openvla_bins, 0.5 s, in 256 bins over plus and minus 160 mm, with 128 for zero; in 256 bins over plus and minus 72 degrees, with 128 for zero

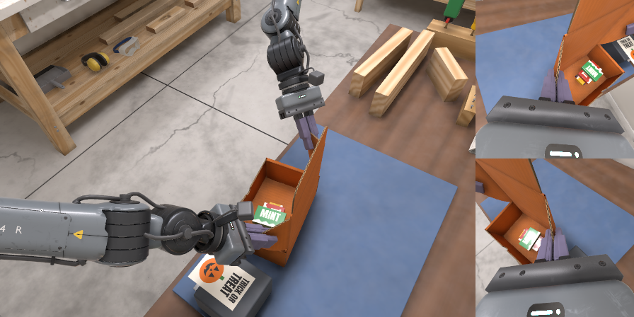R 55 151 683, 75 21 63, 31 73 -61, 6. L 170 -35 824, 30 95 5, -94 30 -17, 6. Base. Camera 1596, -5 -62 -78

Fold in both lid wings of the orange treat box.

128 111 143 131 170 175 11 110 140 123 122 90 78 10 128 128 128
